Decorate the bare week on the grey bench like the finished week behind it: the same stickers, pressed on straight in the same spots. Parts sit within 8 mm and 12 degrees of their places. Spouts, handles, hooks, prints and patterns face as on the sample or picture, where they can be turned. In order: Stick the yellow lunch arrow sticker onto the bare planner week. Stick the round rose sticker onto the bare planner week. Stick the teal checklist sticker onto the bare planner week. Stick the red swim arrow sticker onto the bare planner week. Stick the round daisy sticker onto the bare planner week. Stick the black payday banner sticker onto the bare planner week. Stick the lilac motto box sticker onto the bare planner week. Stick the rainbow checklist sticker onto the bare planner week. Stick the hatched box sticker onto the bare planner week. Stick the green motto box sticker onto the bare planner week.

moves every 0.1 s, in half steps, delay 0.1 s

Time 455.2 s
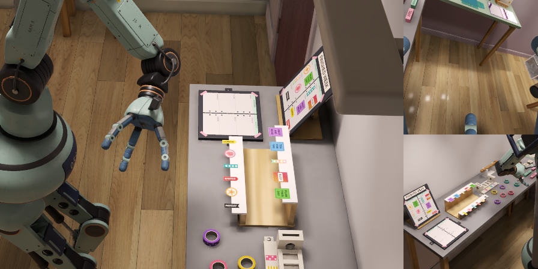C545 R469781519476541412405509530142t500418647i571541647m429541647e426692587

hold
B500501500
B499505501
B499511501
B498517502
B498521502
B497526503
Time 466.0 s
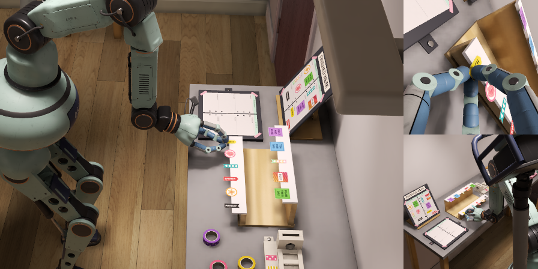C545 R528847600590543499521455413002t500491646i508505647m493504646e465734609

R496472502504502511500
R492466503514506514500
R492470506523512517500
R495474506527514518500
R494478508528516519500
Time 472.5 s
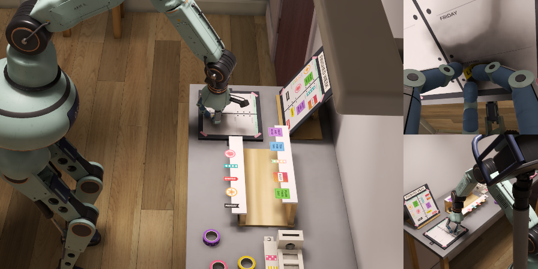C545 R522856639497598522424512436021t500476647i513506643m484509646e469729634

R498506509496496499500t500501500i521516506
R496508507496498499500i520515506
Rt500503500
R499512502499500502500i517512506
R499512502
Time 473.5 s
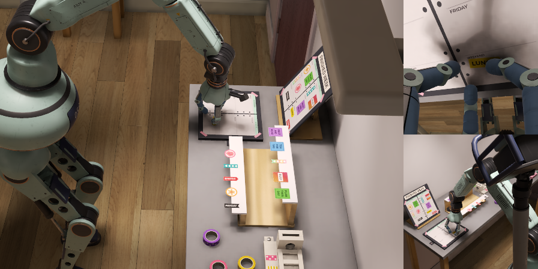C545 R522853639499599517427511432036t500478647i530519650m481511647e466726636

R499474483486478483500t500501500i491493497m501499500
R498480480484476479500t500503499i490493496m504498499
R497484479484476479500t500501500i495496498m501500500
R495488475483476480500t500500501
R495490472483474480500t500499500m499501500
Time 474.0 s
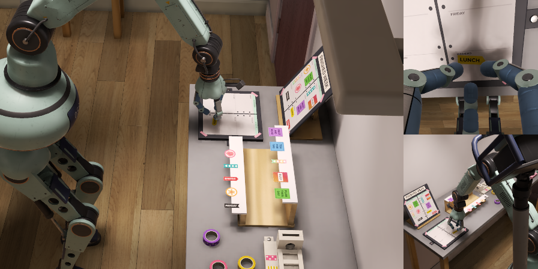C545 R521848634513599506443512418023t500481646i518510646m484510646e461719637

R495492469483474480500i499500500m499500500
R495494469484474481500
R494496466483474483500
R494496466482476482500
R493496465483474480500
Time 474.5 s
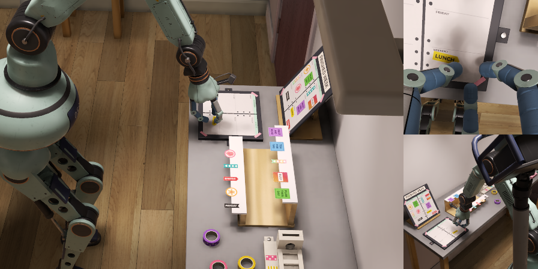C545 R520846625530595495467506406023t500480646i517510646m483510647e456714636

R493496465484474481500
R493496462484474481500
R492496459483474480500
R494498458483476480500
R495498459484476481500
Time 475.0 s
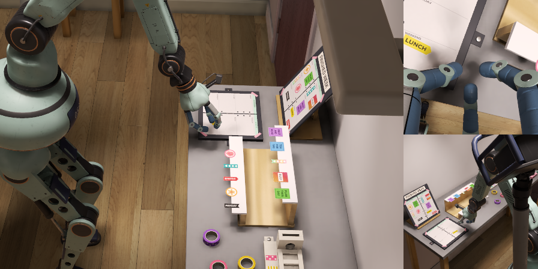C545 R519845615549587490491494401023t500480646i517510646m483510647e453712632

R495500459484476479500
R497500458484476479500
R498500456484476479500
R498504456485478477500
R501506456485480474500
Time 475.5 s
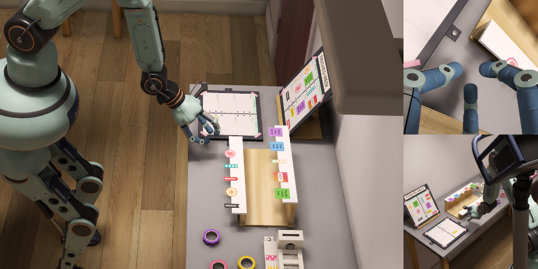C545 R519844602569572491512477403023t500480646i517510646m483510647e455716621

R505508454485480474500
R506508456485480474500
R508510457486480473500
R507510461486482473500
R506510465490486475500
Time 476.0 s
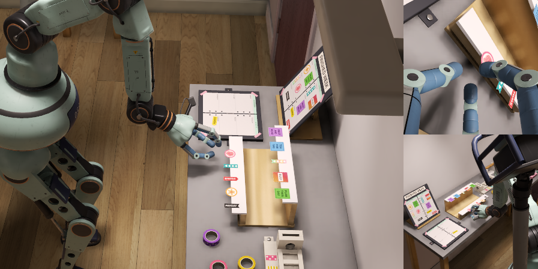C545 R521846591585552497522460411023t500480646i517510646m483510647e459728605

R504506480495492485500
hold
hold
hold
R514504499501500496500
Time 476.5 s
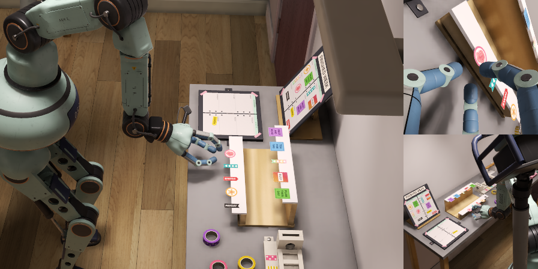C545 R521846588588547499522456413023t500480646i517510646m483510647e459732601

R527508499501500493500t500504500i496498500m504498500
R530508499500500494500
R526504501t500504500i496498500m504498500
R517500501t500504500i496497500m504497500
R510498501t500504500i496497500m504497500
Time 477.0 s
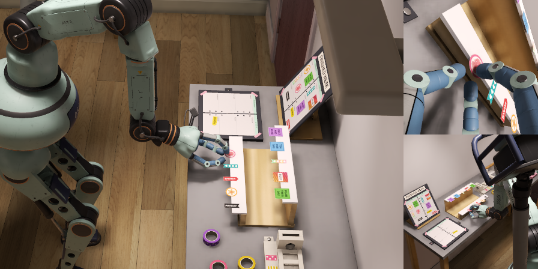C545 R528847588590543499520455413013t500485646i513508647m487507647e462735602

Rt500504500i496497500m505497500
Rt500504500i496498500m505498500
R500500500t500504500i496498500m505498500
Rt500504500i495498500m505497500
Rt500505500i500500499
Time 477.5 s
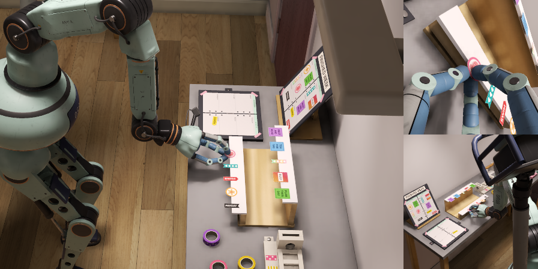C545 R528847588590543499520455413003t500490647i509505648m492505648e462735602

Rt500506500i500500499m502499499
R503500500t500503498i494497497m506496496
R501486498499500504500t500506496i489494495m510493493
R500472500499500510500t500507495i487492494m513491492
R488454514500504516500i490495494m511494493
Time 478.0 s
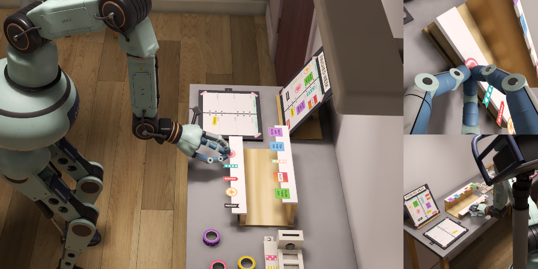C545 R529846588589546499522456413001t500490648i508504647m493503648e461734603

R480436533499506520500i489494493m513494492
R480434567499500523500
R493470589499498528500t500508496i491495495m510495494
R513496595501496530500i490494494m511494493
R519506598501496530500t500507496i492495495m509495494
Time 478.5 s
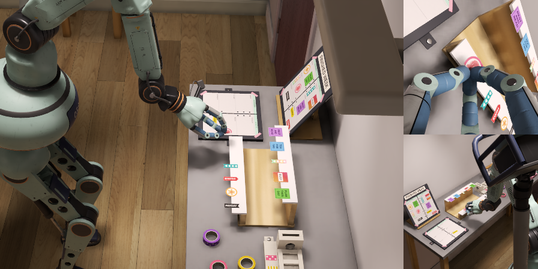C545 R527836606575566498531462413000t500491647i506504646m494502647e453714622

R518512596501496530500t500506497i493496496m508496495
R516518598501496530500m508497496
R519526598502496528500
R522530595502498528500
R520530593499500528500
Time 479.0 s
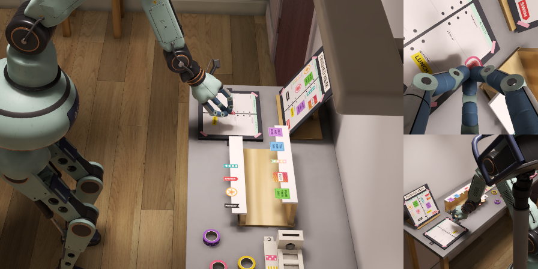C545 R532843632554584501542473413000t500490647i506504646m494502647e457714637

R519530592498500527500
R516530590499500526500
R512528578499502526500i492496496m509496495
R504526551498502530500
R495522525500500534500
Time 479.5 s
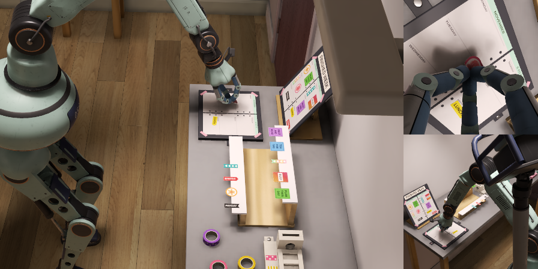C545 R535851653530595499547484413000t500490647i506504647m494502647e464722649

R488518508501500535500
R489516501501500535500
R493514499501500533500
R494510500501500530500
R496506499500500518500
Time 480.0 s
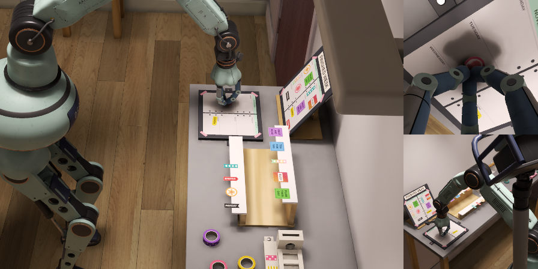C545 R532855654500600500550500413000t500490647i506504647m494502647e470731649

hold
hold
hold
R504502498500502506500
R510502498502504513500
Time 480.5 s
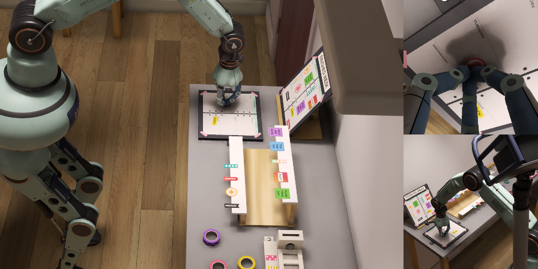C545 R531855654497600500550502413000t500490647i506504647m494502647e471732649

R510508498502502520500
R508512499499498523500t500504498i494497497m507497497
R504514498499496523500t500501499i498499499m502499499
R498514499499496517500t500499500i501501500m499501500
R498512499499496510500t500498500i503502501m498502500
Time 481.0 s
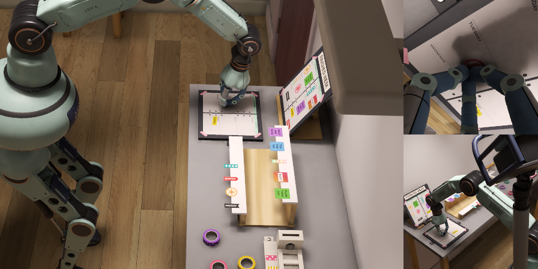C545 R533856654479598501549511414000t500489647i506503646m493501647e476742649

R498512499499496507500t500500499i501502501m499502500
R496510499499494504500t500498500i503503501m498502500
R496508499502492501500t500497500i505504502m498503500
R496508499500494500500i505505502m498503500
R497508497498494499500t500494500i508507503m495505500
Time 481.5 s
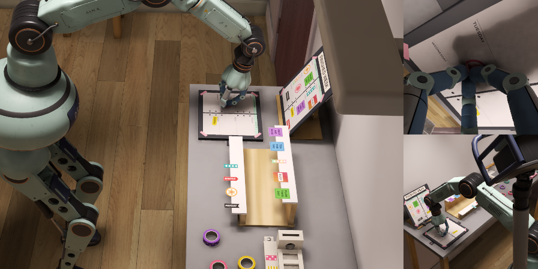C545 R533856654475597499553513416003t500488646i507503644m491502646e478746649

R496506499500494497500i509508504m494506501
R496506499501492498500t500494501i510509504m494507501
R497504497501492498500t500494502i511509505m494508502
R497504497500494497500t500492502i514511506m493508502
R497504497500492497500t500493502i514512507m495506502
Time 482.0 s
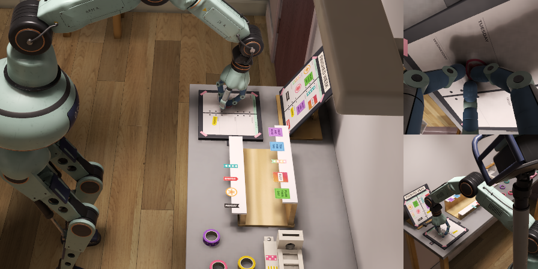C545 R532856654477597498558513420013t500483646i509504643m486508646e477745649

R497506497500490497500t500495500i517514506m493506501
R496506499500490497500t500500499i518514506m498500500
R494506498501492496500t500499500i521516506m498499500
R493506496501496496500i521516506
R493508496501498496500i521516506m500499500
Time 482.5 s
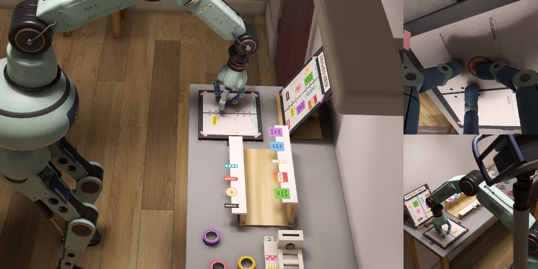C545 R530856653481598497565511425027t500477647i516509644m480512647e475740649

R496510499500500497500i520515506
Ri519515506
Ri519515506
Rt500501499
R501506498
R501490496498500499500i520515507
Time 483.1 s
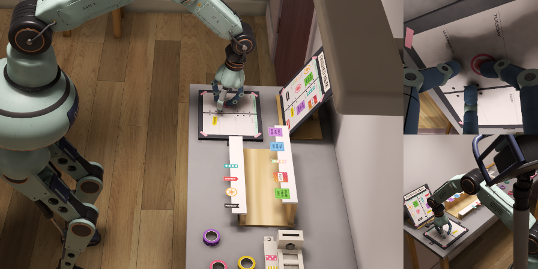C545 R529855653482598497565510425028t500478647i519511645m480511647e475739649

R500472487498500493500t500502500i508506505m502499500
R493464468496498483500i495496500
R486464449492498472500t500501500i489491496m502499499
R479474435492498467500t500504498i487490494m506496497
R476482430493498465500t500501500i494496498m501499500
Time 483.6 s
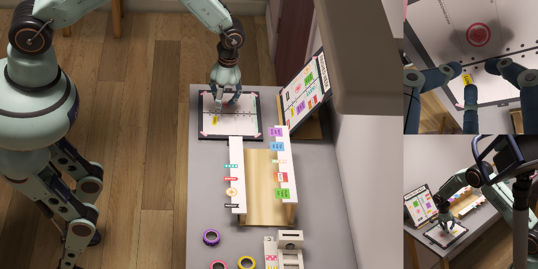C545 R528848644498600493566496425028t500480646i522513648m482510646e468728647

R475488424496498465500
R474492423497500466500
R474492420500500466500
R475492421501502464500
R475494421503504466500
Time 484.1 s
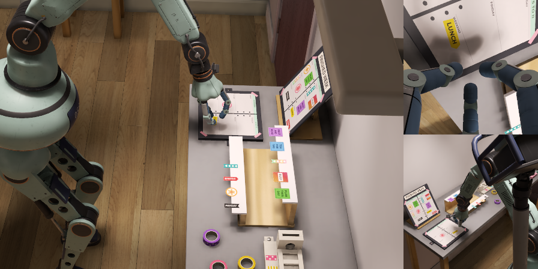C545 R522845623530595490561473426023t500480646i517510647m483509647e457714638

R477496422506504465500
R484496420507506467500
R490498423507506467500
R494502427510506467500
R498504428510506467500
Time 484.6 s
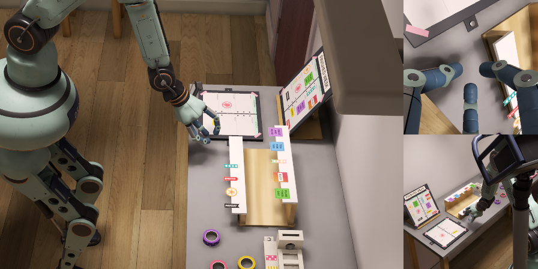C545 R518844602558581493547460421023t500480646i517510647m483509647e452712624

R502508430510506467500
R505510433510506467500
R506510434510504467500
R506508437510502467500
R505508444509502468500
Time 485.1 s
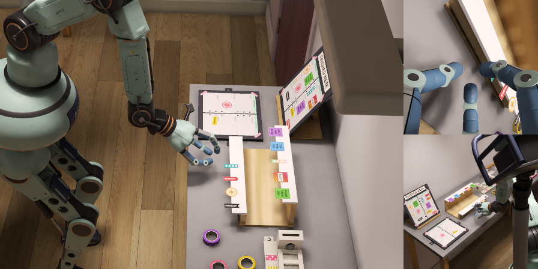C545 R519845582582558498528456415023t500480646i517510647m483509647e455726602

R505508454508502472500
R504506474506500484500
hold
hold
hold
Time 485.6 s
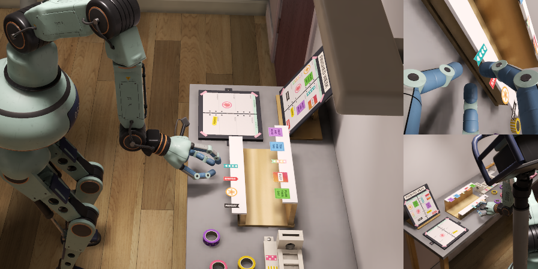C545 R520846576588547499522457413023t500480646i517510647m483509647e455733594

R500500500
R507502501500500497500
R520506501498500493500
R527508502t500505500i496497500m504498500
R528506501500502497500
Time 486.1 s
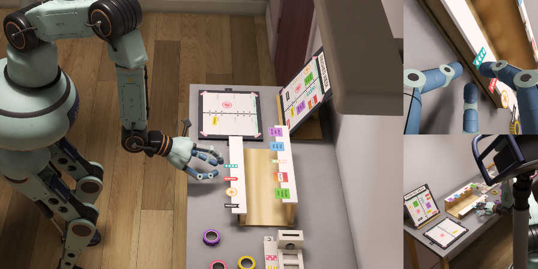C545 R523847576590544499521455413023t500481646i517510647m483509647e456735594

R521504500t500505500i496497500m505498500
R513500500t500505500i495497500m505497500
R506498500t500505500i495498500m505497500
Rt500505500i495497500m505497500
Rt500505500i495497500m505497500
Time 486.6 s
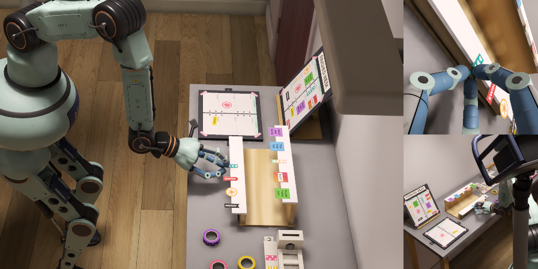C545 R527847576590543498520455413005t500490647i510506647m491505647e458736595

Rt500505500i497498500m505497500
Ri498499499m503498500
Rt500502498i495497497m504498497
hold
R500494500500500503500
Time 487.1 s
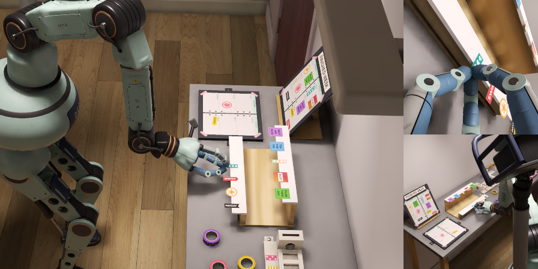C545 R527847576590543498520455413001t500492647i509505647m493504647e458736595

R497480500499500507500
R494462508497502513500
R489448519493506520500
R495452540489506525500
R511468567488504529500
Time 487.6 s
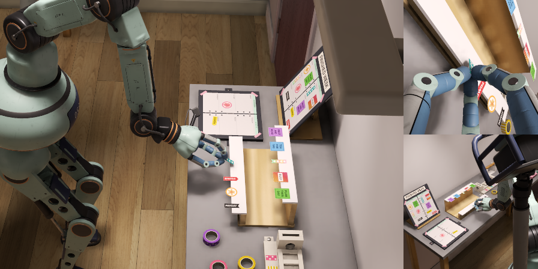C545 R525838580583556493524454414001t500492646i508505647m493504647e453722606

R527484586490502531500
R536492594491498529500
R540496595494498529500
R542502593498498527500
R542508593499498526500
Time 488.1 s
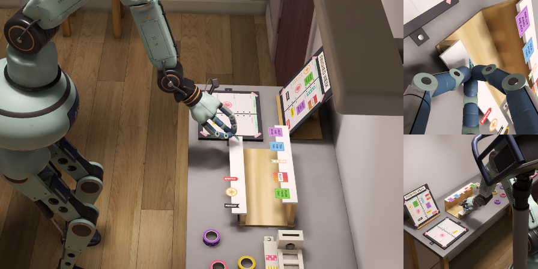C545 R534836605565575489536457417001t500492646i508504647m493504647e454714627

R543516592502500528500
R543524589507500529500
R544530587508502528500
R541534582511502528500
R538536579514500527500
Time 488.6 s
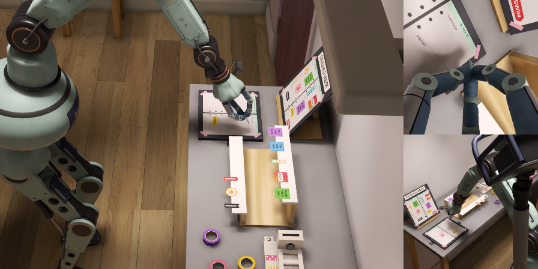C545 R545842626546589493544470415001t500492646i508504647m493504647e461718636

R525534563512500529500
R506530534508502531500
R491526513506502534500
R485524503501500535500
R484524500499500536500
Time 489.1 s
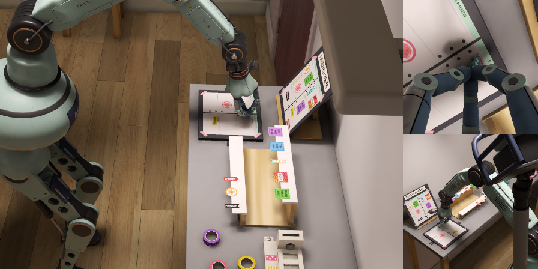C545 R546851638515599500549493413001t500492646i508504647m493504646e472733641

R488522498498500533500
R493516499501500524500
R497508497501500511500
hold
hold
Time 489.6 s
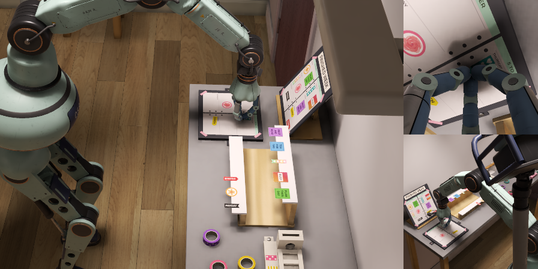C545 R544855638497600500550502413001t500491646i509504647m493504646e476741641

R498500499500498506500
R500502500500498513500
R504508501499498520500
R506514500498496524500
R503512500499496523500t500501500i497499499m502499499
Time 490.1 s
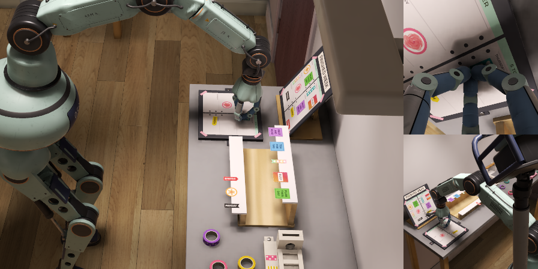C545 R544855638486599500551507414001t500492646i508504647m493504646e478747641

R498512499500496516500t500499500i500501500m500501500
R497512500499496510500t500498500i501501500m498502500
R497512500499496507500t500496500i503503500m496503500
R496510499499494504500t500495501i504503501m496504501
R494510498500492503500i505503502m495504501
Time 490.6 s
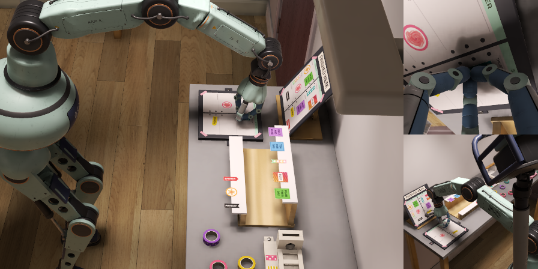C545 R544856638475597498554512417002t500490645i508504645m492503645e482758641

R496508499500494500500t500495502i505504503m495505502
R497508500500494500500t500493502i507505503m493507502
R496508499500492500500t500493502i508506504m497503501
R496508499500492497500t500493502i508507504m500499500
R496506502500494497500i508508505m501499500
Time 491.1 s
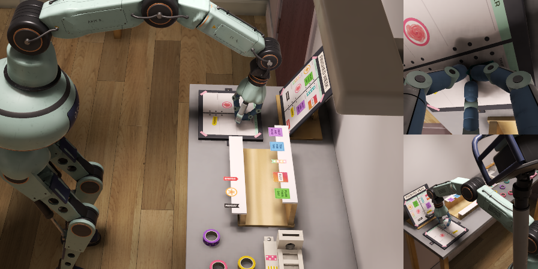C545 R544856638477597497559512420011t500485646i510503644m486508647e481756642

R496506502501494498500t500492501i511510505m499500500
R496506499501492498500t500494501i512511505
R495508496500490497500t500498499i516512505m496502500
R494508498500490497500t500501499i516512505
R494506498500492497500t500498499i519514505m495503500
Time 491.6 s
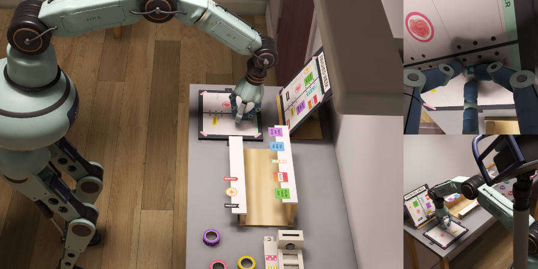C545 R543856638479598496565511425019t500479647i513507644m485509647e481753642

R493506496501496496500t500498500i519514506
R493508496501498496500i518514506
Ri518514506
R498510499
hold
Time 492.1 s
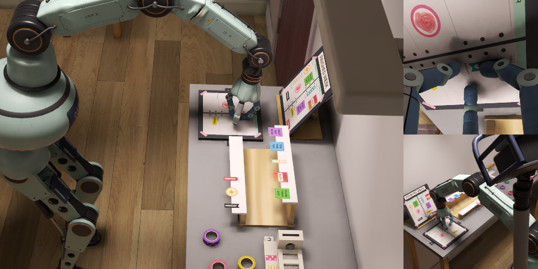C545 R541855637482598496567509427028t500477647i519510645m480511647e479749642

Ri516513506
R501508498i517513506
R498490496498500499500
R493470489495500493500t500503500i506506505m502499500
R479460469491500482500t500503499i497498499m504498499
R462460452486498473500i489492496
R450470439488496468500t500502499i490493496m503498499
